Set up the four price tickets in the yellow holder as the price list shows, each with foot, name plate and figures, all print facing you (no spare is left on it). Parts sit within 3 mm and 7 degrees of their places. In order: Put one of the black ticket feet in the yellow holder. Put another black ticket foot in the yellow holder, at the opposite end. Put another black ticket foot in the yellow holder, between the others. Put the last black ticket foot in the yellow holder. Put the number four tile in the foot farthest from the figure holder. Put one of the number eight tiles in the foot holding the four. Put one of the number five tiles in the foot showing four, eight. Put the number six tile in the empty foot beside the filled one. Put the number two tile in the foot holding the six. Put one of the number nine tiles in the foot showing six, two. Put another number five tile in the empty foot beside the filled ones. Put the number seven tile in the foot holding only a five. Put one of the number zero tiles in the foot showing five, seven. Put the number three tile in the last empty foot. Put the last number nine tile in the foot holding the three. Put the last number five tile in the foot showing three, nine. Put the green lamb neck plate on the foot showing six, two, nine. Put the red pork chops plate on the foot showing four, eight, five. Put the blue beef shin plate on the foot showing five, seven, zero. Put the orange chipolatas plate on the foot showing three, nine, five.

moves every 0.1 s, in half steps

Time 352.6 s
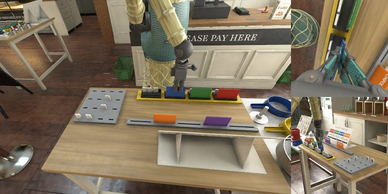C543 R540626404501600499489499401004e482478459

R500496500500500500500
hold
R500500500
hold
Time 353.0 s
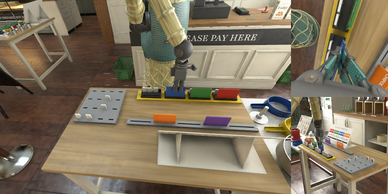C543 R540626404501600499489499401004e482478459

hold
R500502500
R500506500
R500508500e496506493
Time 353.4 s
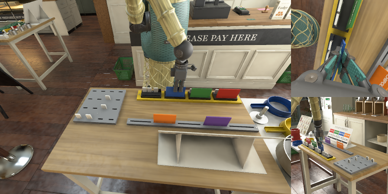C543 R540626404501600499489499401004e482479459

R500506500500500500510
R500504500500500500506
hold
hold
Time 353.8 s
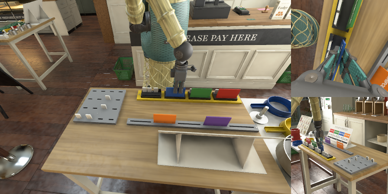C543 R540627404501600499489499401012e482479458

R501498502
R500486500
R500472500
R500462500
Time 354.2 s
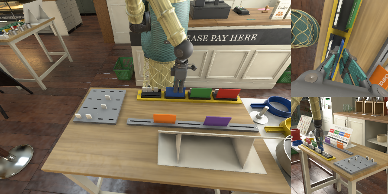C543 R540625404501600499489499401012e481478459

R500460500
R502470499
R502482499e488496507
R500492500
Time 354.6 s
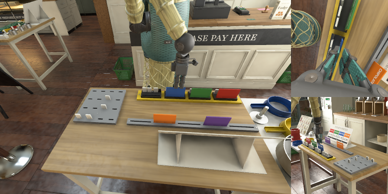C543 R540618404501600499489499401012e478475462

hold
hold
hold
R502500499500500500515
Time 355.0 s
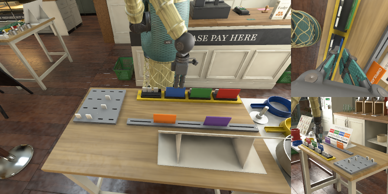C543 R540618404501600499489499401012e478475463

hold
hold
hold
hold
R501512502
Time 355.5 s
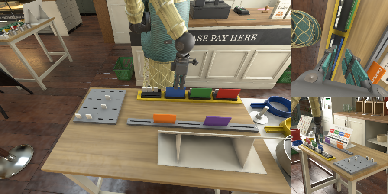C543 R540618404501600499489499401027e478476462

R501526502
R500536500
R500536500
R499526503
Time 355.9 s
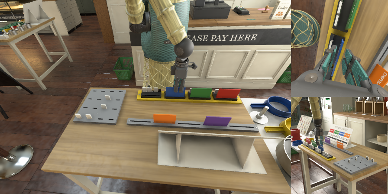C543 R540624404501600499489499401027e481478459

R501516502
R500506500
hold
R500500500500500500473
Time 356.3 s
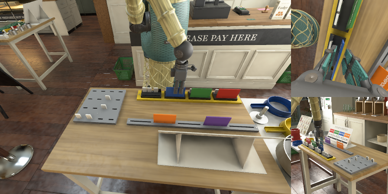C543 R540627404501600499489499401027e482479459

Re494502497
hold
hold
hold
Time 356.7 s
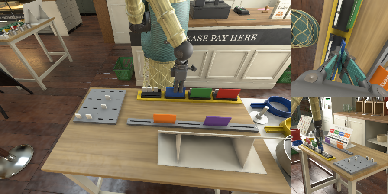C543 R540627404501600499489499401004e481479458

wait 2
R500502500
R500504500500500500510
R500504500500500500506
hold
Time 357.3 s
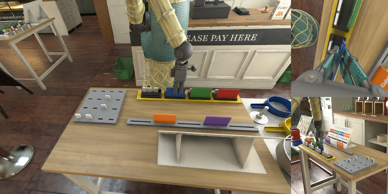C543 R540627404501600499489499401013e482479458

hold
R501498502
R500486500
R500472500
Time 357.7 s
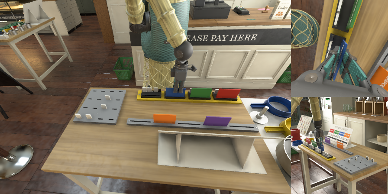C543 R540626404501600499489499401012e481479458

R500462500
R500460500e482486518
R502470499e484490513
R500482500e490494507
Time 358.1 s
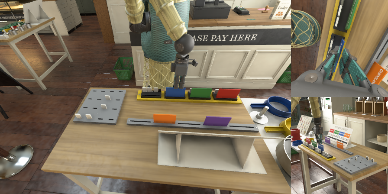C543 R540619404501600499489499401012e478476462

R500492500
hold
hold
R494496489500500500510
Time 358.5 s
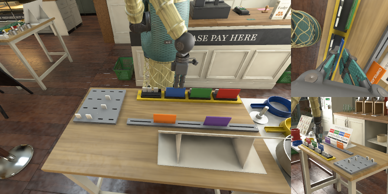C543 R540618404501600499489499401012e478475462

R490494476
R479490452
R468490431e469524476
R461488417e464530469
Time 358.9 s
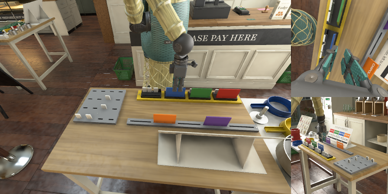C543 R536616395501600499489499401022e473478459

R458490411e467534468
R459490409e473534467
R460494410501500502500e478538466
R460498415e482538466
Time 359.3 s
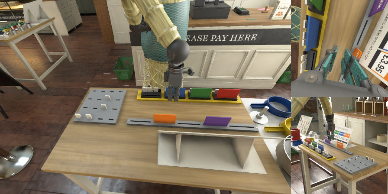C543 R526613375501600500489500401022e467486452

R463504420e486538469
R470510434e492534472
R479516455e497528477
R490518476e499518485
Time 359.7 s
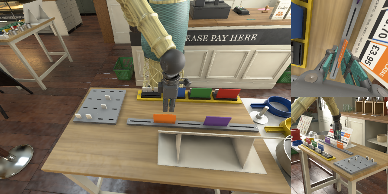C543 R520616361500600501489501401022e464494446

R496516493
R500508500
hold
R502500499
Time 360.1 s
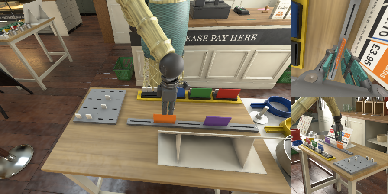C543 R519618360500600500489500401022e464495444

hold
hold
R501500502
hold
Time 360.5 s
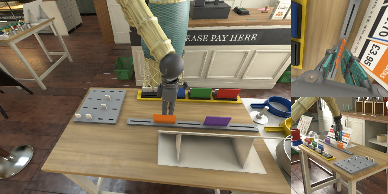C543 R519618360500600500489500401022e465495444

hold
R501508497
R501518493
R499532494
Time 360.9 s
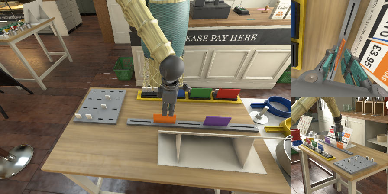C543 R519621359500600500489500401022e465497443

R501540497
R500536500
R500528500e502514490
R500518500e498512492
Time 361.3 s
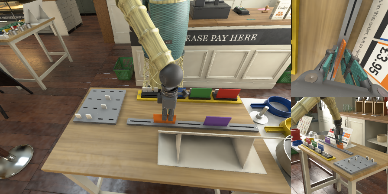C543 R519628359500600500489500401022e467500441

R500512500e500506496
Re500500500
hold
hold
R500500500500500500478
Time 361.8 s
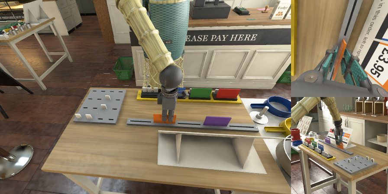C543 R519629359500600500489500401022e466501440

hold
hold
hold
hold
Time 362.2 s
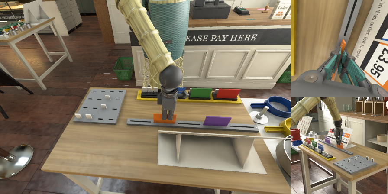C543 R519629359500600500489500401004e466501440

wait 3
R501488502
R499476503
R497460515498500501500
R492452531e484460533
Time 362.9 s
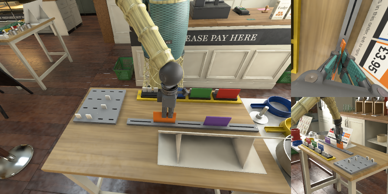C543 R519625360500600499489499401004e466498442

R483454558496500502500e476446549
R474464584495500503500e476434562
R471474599495500503500e482432568
R472482601495500503500e486436568
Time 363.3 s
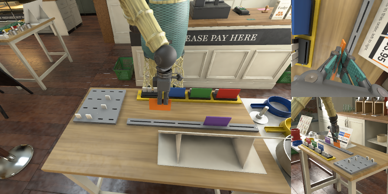C543 R514617376499600495489495401004e461484455

R470492602496500505500e491442565
R470496602497500504500
R471502596496500502500
R475508590495500503500e510458553
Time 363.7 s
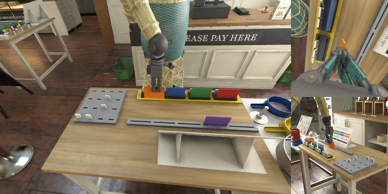C543 R508616397497599490489490401004e461472469

R478516575e515470537
R483522554499500503500e520482521
R492522527
R497518508500500500500
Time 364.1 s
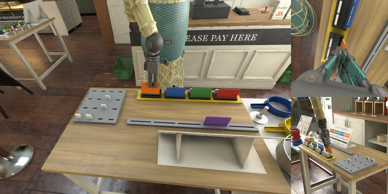C543 R504620409495599488489488401004e464468475

R501510502
R500504500
hold
hold
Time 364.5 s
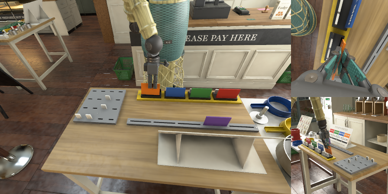C543 R504622410496599488489488401004e465468474

R500502500
R500506500500496500500
R500510500
R500510500
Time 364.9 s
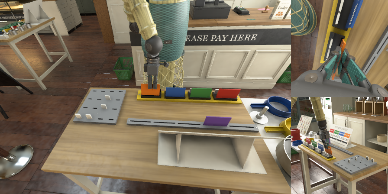C543 R504623409496599488491488401004e465469473

R500510500
R500510500
R500498500
R500498500
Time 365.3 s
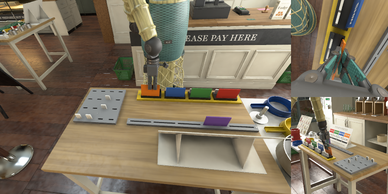C543 R503624409496599488491488401004e466469473

hold
hold
hold
hold
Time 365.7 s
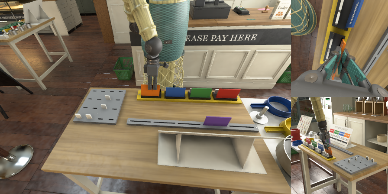C543 R504624409496599488491488401004e466469472

R507502505
R514502509
R508504507501500497500
R501502502502500495500
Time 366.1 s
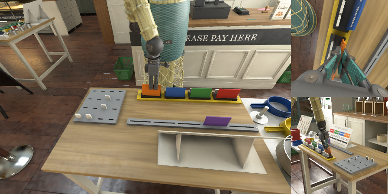C543 R505624410497599488490488401004e468469473

R499504498508502494500
R497504495512504493500
R497504490516502496500
R496506488516500496500
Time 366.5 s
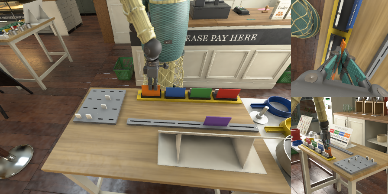C543 R504625409500600497489497401004e458473469

R498504492510500497500
hold
hold
R501498502
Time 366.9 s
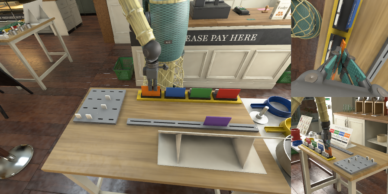C543 R504625408500600500489500401004e454476467

hold
R500502500
R500504500e495506494
R500506500
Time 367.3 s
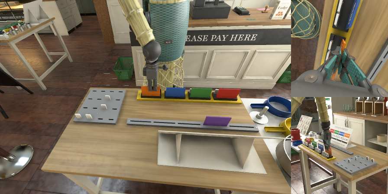C543 R504626408501600500489500401004e454476466

R500508500
R501508502
R501508502
R500506500500500500510
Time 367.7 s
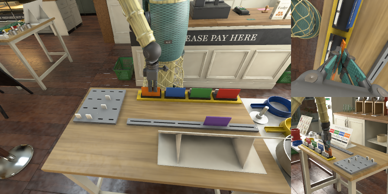C543 R504627408500600500489500401004e455476465

R498506501502500499506
hold
hold
R503492501
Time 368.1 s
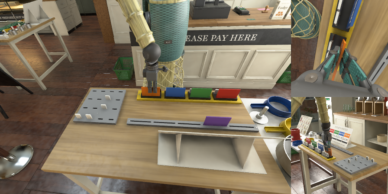C543 R504628408500600500489501401012e454477465

R502478499
R500466500
R500460500e483486527
R501464502e484490522
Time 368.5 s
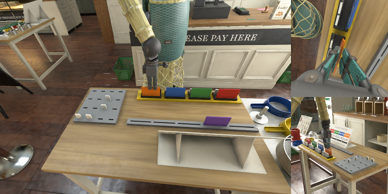C543 R504621408501600500489500401012e452475469

R502476499e490492515
R502486499e495494507
Re496498502
hold
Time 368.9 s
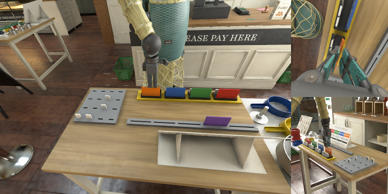C543 R504618408501600500489500401012e451473471

hold
R500486500
R500466500
R501436497e478482536
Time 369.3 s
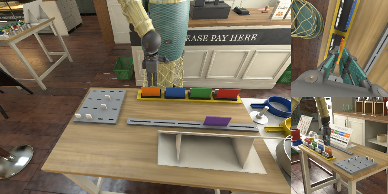C543 R504613408500600500489501401012e450472473

R499414494498500501540e472478546
R499404485500500500540e473478548
R499404480500500500540e479482542
R499418480501500502532e485486532
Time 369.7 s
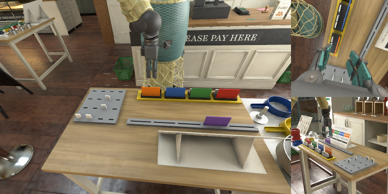C543 R503593405500600500489500401060e444468483

R499434485e491490523
R501456488e496494514
R501476493e498498505
R500490496
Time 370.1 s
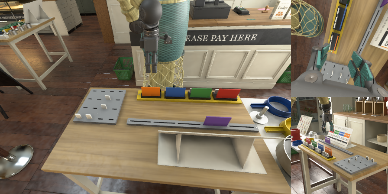C543 R503585403500600500489500401067e443466486

hold
R502500499
hold
hold
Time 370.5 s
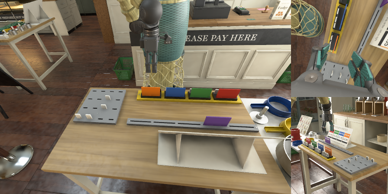C543 R503585403500600500489500401067e443466486

hold
hold
hold
hold
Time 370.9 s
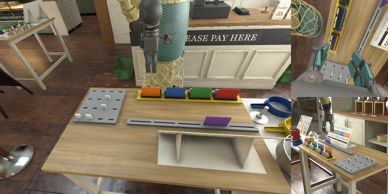C543 R503585403500600500489500401067e443466486

hold
hold
hold
hold
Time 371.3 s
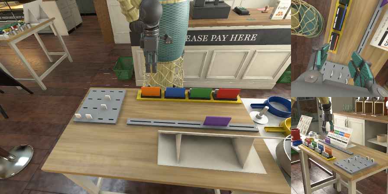C543 R503585403500600500489500401067e443466486

done
